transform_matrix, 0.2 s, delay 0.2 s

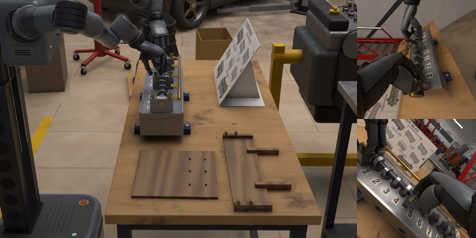R 519 -61 187, 7 1 -100, 98 20 7, 20, tips 17 28 124, 25 65 125, 6 65 125, -13 40 67. L 519 149 188, 2 -6 -100, -34 94 -6, 20, tips 17 -29 124, 25 -65 125, 6 -66 125, -13 -41 67. Base. Camera 618 -1826 865, 0 89 -45, 100 1 0
right matrix: -0.202 0.977 0.068 0.519 0.979 0.202 0.013 -0.061 -0.001 0.070 -0.998 0.187; gripper: 0.020; thumb: 0.017 0.028 0.124; index: 0.025 0.065 0.125; middle: 0.006 0.065 0.125; ring: -0.013 0.040 0.067
left matrix: -0.941 -0.338 0.024 0.519 -0.339 0.939 -0.055 0.149 -0.003 -0.060 -0.998 0.188; gripper: 0.020; thumb: 0.017 -0.029 0.124; index: 0.025 -0.065 0.125; middle: 0.006 -0.066 0.125; ring: -0.013 -0.041 0.067
base: 0.000 0.000 0.000

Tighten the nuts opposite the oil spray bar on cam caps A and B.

right matrix: -0.384 0.921 0.066 0.519 0.923 0.383 0.025 -0.061 -0.003 0.071 -0.997 0.187; index: 0.026 0.065 0.125
left matrix: -0.751 -0.659 0.042 0.518 -0.660 0.750 -0.049 0.147 0.001 -0.064 -0.998 0.189; thumb: 0.017 -0.029 0.123; middle: 0.006 -0.066 0.124
